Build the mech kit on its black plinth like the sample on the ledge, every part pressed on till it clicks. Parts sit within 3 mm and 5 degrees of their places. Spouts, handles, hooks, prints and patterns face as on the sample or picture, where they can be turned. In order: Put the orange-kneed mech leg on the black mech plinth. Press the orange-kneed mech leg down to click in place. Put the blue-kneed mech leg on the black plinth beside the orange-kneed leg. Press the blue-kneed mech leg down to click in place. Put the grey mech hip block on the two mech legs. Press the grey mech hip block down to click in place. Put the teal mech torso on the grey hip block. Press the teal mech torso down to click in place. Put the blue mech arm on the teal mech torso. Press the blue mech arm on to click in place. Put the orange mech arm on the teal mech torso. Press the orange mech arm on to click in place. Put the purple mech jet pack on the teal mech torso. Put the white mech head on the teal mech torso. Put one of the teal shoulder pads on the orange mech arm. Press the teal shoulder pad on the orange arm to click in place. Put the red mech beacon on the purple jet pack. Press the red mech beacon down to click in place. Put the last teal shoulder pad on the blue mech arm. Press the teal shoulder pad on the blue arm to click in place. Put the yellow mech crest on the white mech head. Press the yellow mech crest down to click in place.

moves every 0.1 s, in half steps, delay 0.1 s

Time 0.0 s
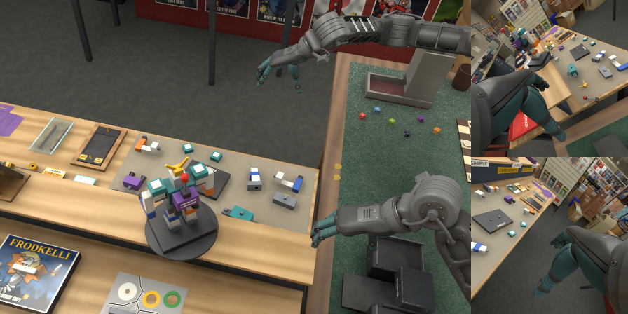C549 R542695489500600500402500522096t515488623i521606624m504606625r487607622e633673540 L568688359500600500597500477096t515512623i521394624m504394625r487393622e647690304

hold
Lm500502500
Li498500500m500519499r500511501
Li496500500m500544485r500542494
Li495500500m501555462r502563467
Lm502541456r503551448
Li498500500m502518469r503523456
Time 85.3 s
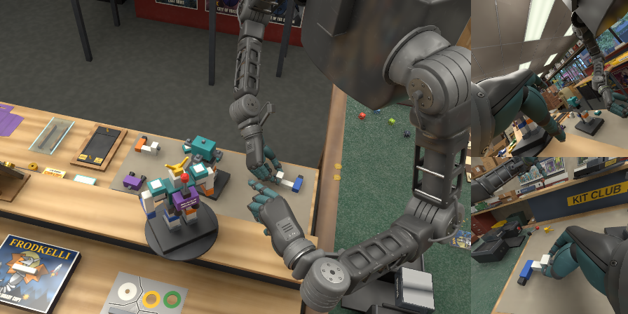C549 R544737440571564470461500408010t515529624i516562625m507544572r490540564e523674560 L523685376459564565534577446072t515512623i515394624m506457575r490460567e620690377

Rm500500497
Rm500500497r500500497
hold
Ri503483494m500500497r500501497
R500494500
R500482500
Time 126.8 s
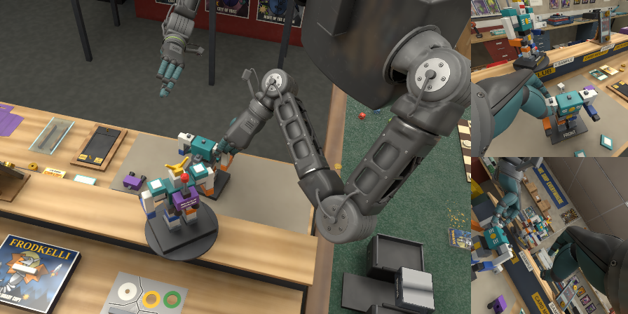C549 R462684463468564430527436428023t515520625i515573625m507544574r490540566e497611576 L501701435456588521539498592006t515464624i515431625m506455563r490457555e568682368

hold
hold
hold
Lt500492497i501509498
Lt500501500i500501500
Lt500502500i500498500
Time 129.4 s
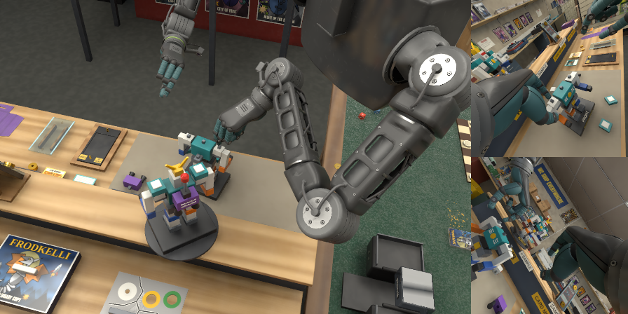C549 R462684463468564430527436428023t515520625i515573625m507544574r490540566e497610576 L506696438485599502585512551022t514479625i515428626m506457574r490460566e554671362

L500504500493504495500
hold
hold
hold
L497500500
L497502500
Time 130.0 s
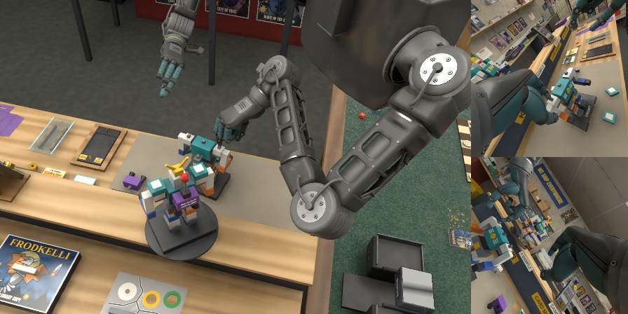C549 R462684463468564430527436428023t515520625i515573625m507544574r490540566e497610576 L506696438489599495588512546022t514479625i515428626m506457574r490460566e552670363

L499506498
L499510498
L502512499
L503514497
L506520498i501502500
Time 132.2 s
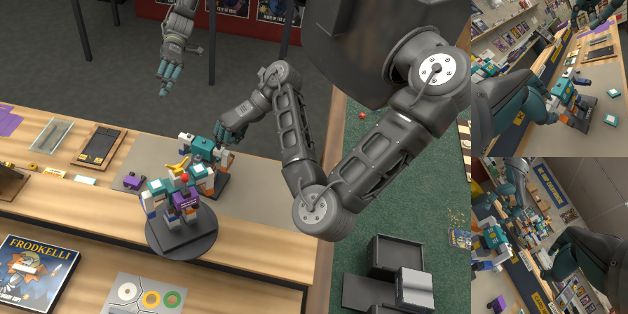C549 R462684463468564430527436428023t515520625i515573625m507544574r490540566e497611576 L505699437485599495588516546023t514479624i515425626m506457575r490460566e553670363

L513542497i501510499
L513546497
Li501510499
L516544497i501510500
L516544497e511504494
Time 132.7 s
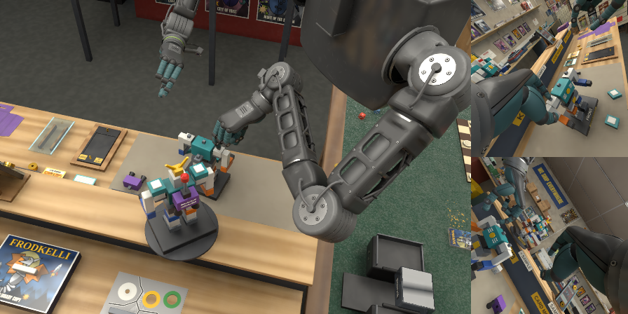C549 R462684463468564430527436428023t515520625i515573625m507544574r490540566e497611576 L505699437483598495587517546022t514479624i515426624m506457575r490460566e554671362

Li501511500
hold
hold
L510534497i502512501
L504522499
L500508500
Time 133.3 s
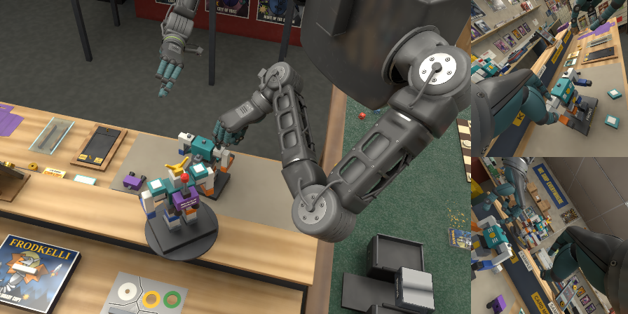C549 R462684463468564430527436428023t515520625i515573625m507544574r490540566e497611576 L505699437484598494587517546022t514479624i515427625m506457575r490460566e553670362

L496496501i501510499
L496484501
L498474501i501507498e486484499
L498480501i500499499e485484497
Li499492500
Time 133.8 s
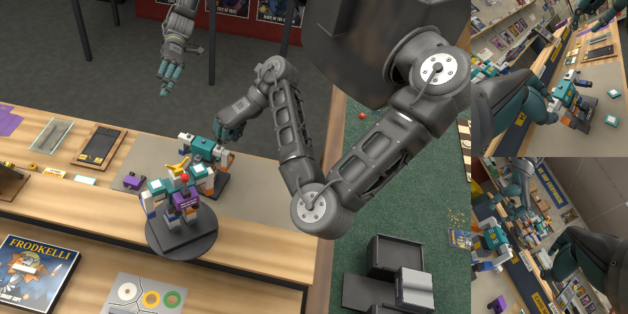C549 R462684463468564430527436428023t515520625i515573625m507544574r490540566e497610576 L504695437489599495588512546017t514479625i516437625m506457575r490460566e551669363

L500500500i499491501
hold
hold
R490498500503508495500
R479492499507516489500
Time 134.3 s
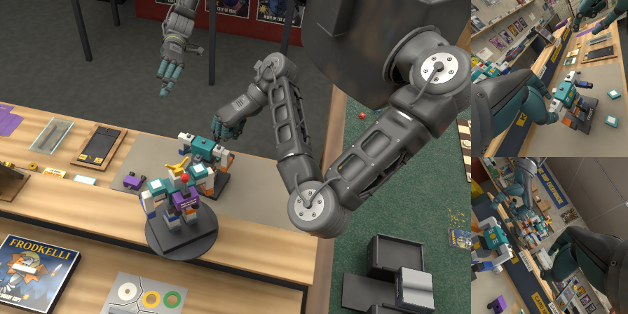C549 R462684463468564430527436428023t515520625i515573625m507544574r490540566e497610576 L504694437489599495588512546021t514479625i516428626m506457575r490460566e550667362

R459478495510524484500
R441466489512530480500
R424460474512534477500
R413458463514536476500
R409458459514536476500
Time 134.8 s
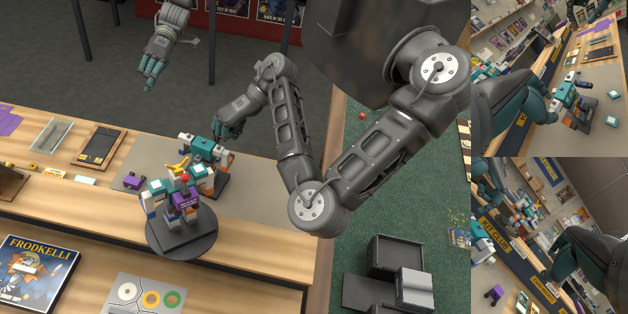C549 R450678461465575444500440420023t515520625i515573625m507544574r490540566e497608576 L504694437489599495588512546021t514479625i515428626m506457575r490460566e550667362

R410458463514536476500e488618482
R413452473512536474500e478610467
R416444486514540473500
R431440508517542473500
R448436528518544472500
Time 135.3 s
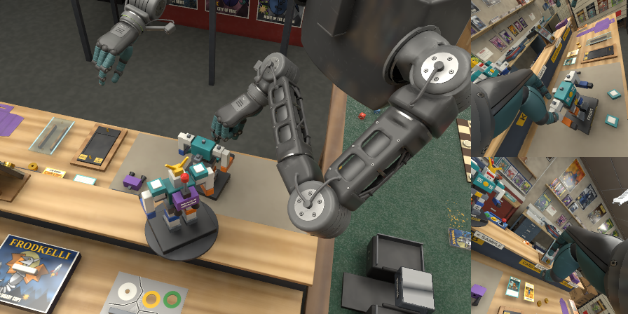C549 R428666454470589465462455419023t515520625i515573625m507544574r490540566e493633570 L504694437489599495588512546021t514479625i515428626m506457575r490460566e550667362

R469436554518542472500
R490436573515540472500
R509442589515536474500
R521448594515532477500
R525452591512528480500
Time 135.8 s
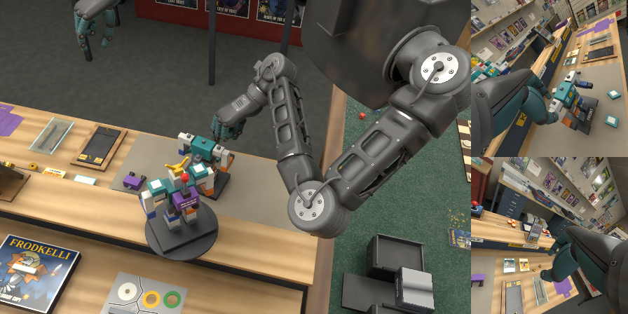C549 R422650469485598488427480435023t515520625i515573625m507544574r490540566e490630568 L504694437489599495588512546021t514479625i515428626m506457575r490460566e550667362

R525456583510526481500
R515462563510522484500
R506470542507518486500 L500500500
R501482520504510492500
hold
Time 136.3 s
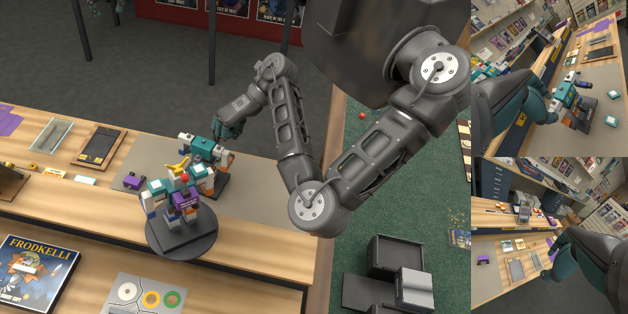C549 R427640488499600498412498452023t515520625i515573625m507544574r490540566e497611576 L504694437489599495588512546021t514479625i515428626m506457575r490460566e550667362

R500500503502500499500
hold
hold
hold
B500500504
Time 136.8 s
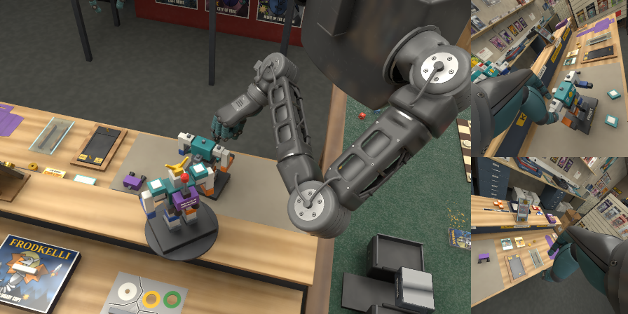C549 R427638489500600499412500453023t515520625i515573625m507544574r490540566e496612576 L504694437489599495588512546021t514479625i515428626m506457575r490460566e550667362

B500500514
B500500526
B500500538
B500500549
B500500559
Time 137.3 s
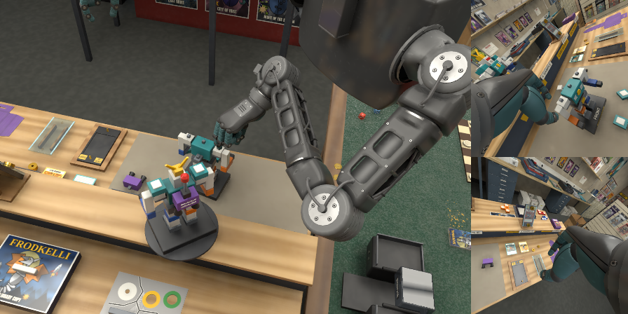C549 R425639476500600500416500446023t515520625i515573625m507544574r490540566e489612570 L506694431490599494584512553021t514479625i515428626m506457575r490460566e556667361

B500500567
B500500573
B500500578
B500500581
B500500582
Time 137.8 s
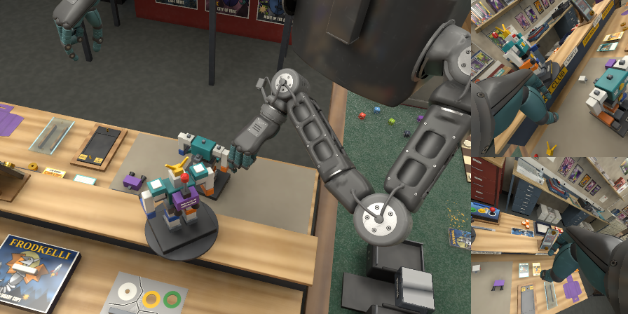C549 R425639437501600500432500426023t515520625i515573625m507544574r490540566e464613544 L515694413491599492568512573021t514479625i515428626m506457575r490460566e580667358

B500500581
B500500578
B500500573
B500500567
B500500559
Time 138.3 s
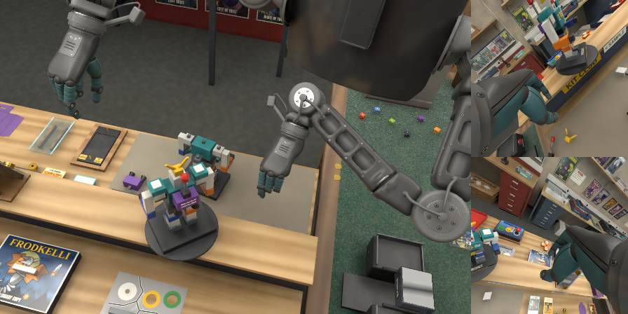C549 R437639394501600500456500410023t515520625i515573625m507544574r490540566e444613508 L530694397494599490545512589021t514479625i515428626m506457575r490460566e609667362

B500500550
B500500539
B500500528
B500500516
hold
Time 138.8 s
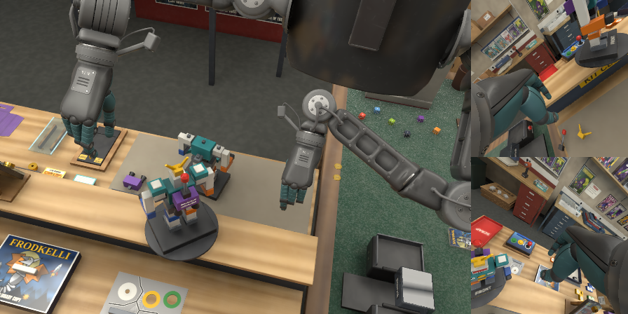C549 R449639374501600500470500405023t515520625i515573625m507544574r490540566e438613485 L540694390496599489531512594021t514479625i515428626m506457575r490460566e624667369

hold
hold
hold
hold
E496501
E480502
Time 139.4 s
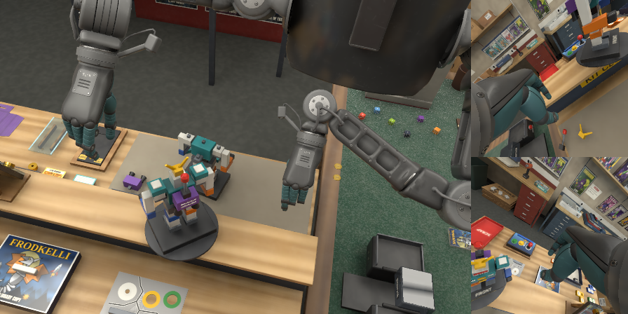C549 R449639373501600500470500405023t515520625i515573625m507544574r490540566e437612483 L540694390496599489531512594021t514479625i515428626m506457575r490460566e625667369

E456506
E426509
E397513
E370516
E350519
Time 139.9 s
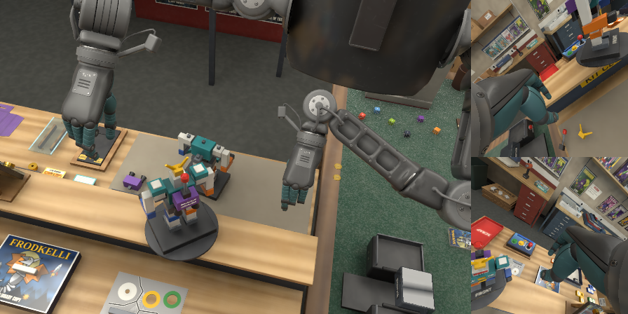C549 R449639373501600500470500405023t515520625i515573625m507544574r490540566e437612483 L540694390496599489531512594021t514479625i516428626m506457575r490460566e625667369

E335521
E327522
E326522
E332521
E345520
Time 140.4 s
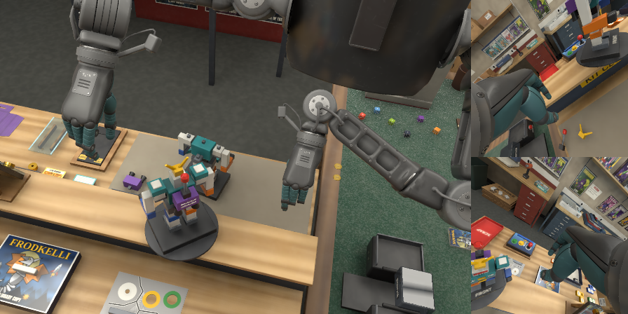C549 R449639373501600500470500405023t515520625i515573625m507544574r490540566e437612483 L540694390496599489531512594021t514479625i515428626m506457575r490460566e625667369

E364518
E389514
E419510
E451506
hold
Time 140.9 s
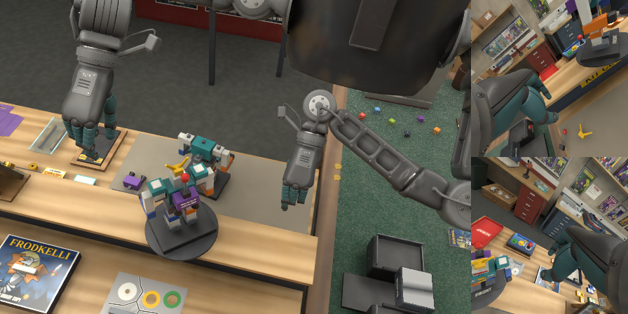C549 R449639373501600500470500405023t515520625i515573625m507544574r490540566e437612483 L540694390496599489531512594021t514479625i515428626m506457575r490460566e625667369

hold
hold
hold
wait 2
R498510509501488496500t501495500i500505500
R494522520500474490500t501491500i500509500
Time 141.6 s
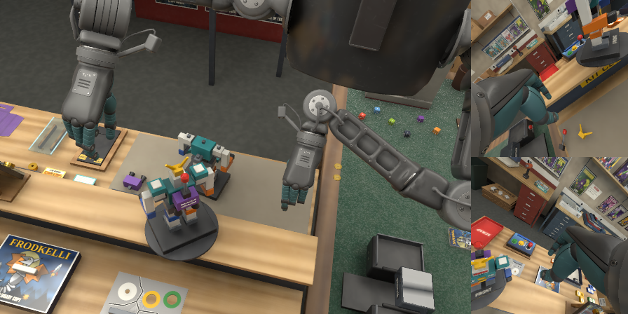C549 R449639373501600500470500405023t515520625i515573625m507544574r490540566e437612483 L540694390496599489531512594021t514479625i515428626m506457575r490460566e625667369

R488530538499464486500t500491500
R481530551498458482500
R476522560500454480500
R475512565499452478500
R478514566499450478500
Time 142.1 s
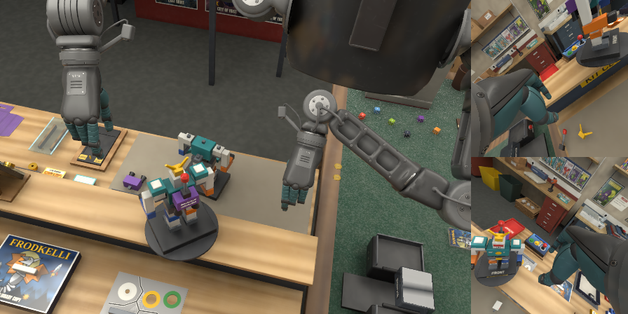C549 R446645384514599502501502400037t515511625i515582625m507544574r490540566e444594496 L540694390496599489531512594021t514479625i515428626m506457575r490460566e625667369

R478526566497448478500
R480548566498450480500
R480566566500452480500
R480582566500456482500
R481592564500460484500
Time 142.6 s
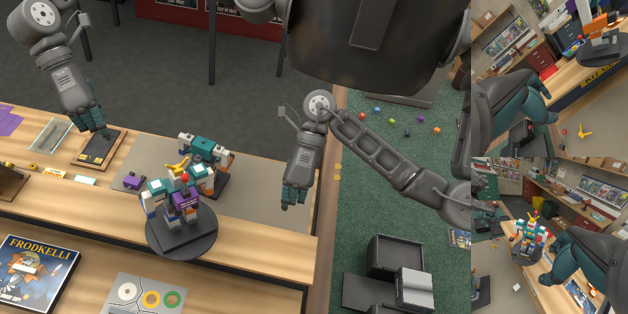C549 R441654401531595510543495410037t515511625i515582625m507544574r490540566e444598500 L540694390496599489531512594021t514479625i515428626m506457575r490460566e625667369

R482602559501466487500
R483606555501468487500
R485610551500470490500
R486612548500472490500
R486612546500474490500
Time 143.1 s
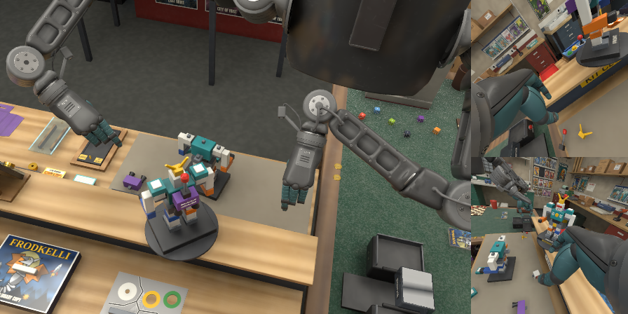C549 R437680417539590520568487427037t515511625i515582625m507544574r490540566e440607493 L540694390496599489531512594021t514479625i516428626m506457575r490460566e625667369

R487614544500476492500
R491616541500476492500
R492614539500476492500
R495608532500478492500
R497596523500480492500
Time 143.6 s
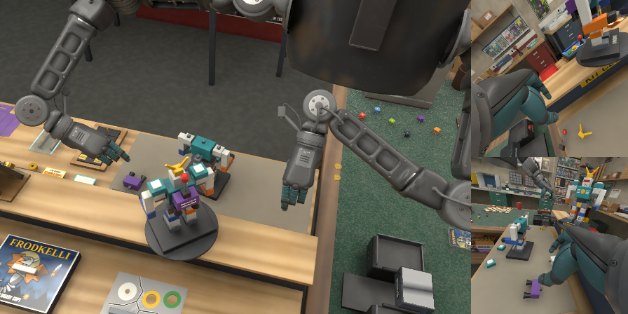C549 R434709429542586528580479444037t515511625i515582625m507544574r490540566e438623481 L540694390496599489531512594021t514479625i515428626m506457575r490460566e625667369

R503576514501482494500
R506554507499484496500
R503528503500490498500
hold
hold
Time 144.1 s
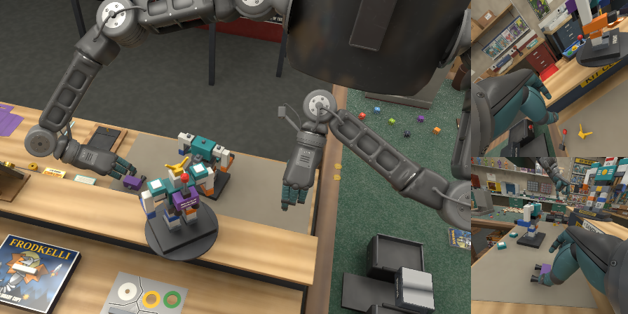C549 R434727432542584534586474456037t515511625i515582625m507544574r490540566e440638471 L540694390496599489531512594021t514479625i515428626m506457575r490460566e625667369

hold
R504512499
R506526499
R510538500
R512542497
